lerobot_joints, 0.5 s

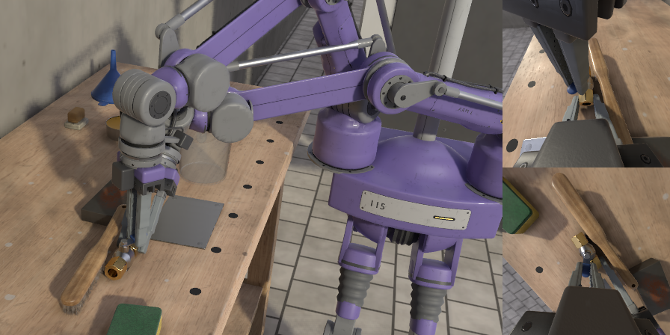R joints 28 36 110 1 84 9, 520 -468 54, 2 -3 -100, -61 -79 1, 14. L joints -62 73 99 -47 68 73, 500 -482 21, 72 -2 -69, 1 -100 3, 26. Torso joints 328. Camera 1329 -148 641, -87 -16 -46, -22 97 9
{"right_j1.pos": 28.5, "right_j2.pos": 35.8, "right_j3.pos": 110.2, "right_j4.pos": 1.4, "right_j5.pos": 84.2, "right_j6.pos": 9.0, "right_grip.pos": 17, "left_j1.pos": -62.0, "left_j2.pos": 73.5, "left_j3.pos": 98.9, "left_j4.pos": -46.7, "left_j5.pos": 67.7, "left_j6.pos": 72.9, "left_grip.pos": 32, "t1.pos": 328.1}

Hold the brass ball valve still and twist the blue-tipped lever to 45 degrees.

{"right_j1.pos": 28.1, "right_j2.pos": 36.2, "right_j3.pos": 109.9, "right_j4.pos": 1.4, "right_j5.pos": 84.5, "right_j6.pos": 18.5, "right_grip.pos": 0, "left_j1.pos": -62.0, "left_j2.pos": 74.3, "left_j3.pos": 98.2, "left_j4.pos": -46.8, "left_j5.pos": 68.2, "left_j6.pos": 73.2, "left_grip.pos": 0, "t1.pos": 328.0}
